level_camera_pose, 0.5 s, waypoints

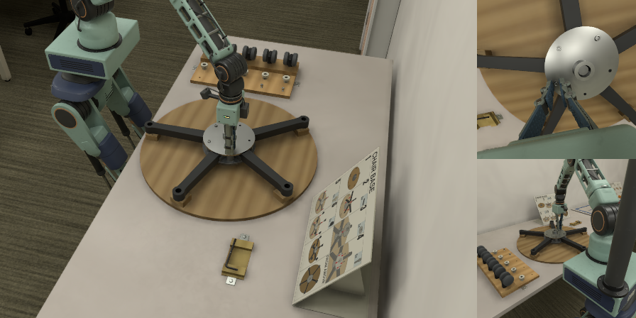R -9 1038 1117, 0 100 0, 23 0 97, 15. Base. Camera 1116, 1 70 71, 100 -1 0
R498759529500600500523500597015 B500500500

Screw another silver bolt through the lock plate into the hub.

R497759529500600500423500563016
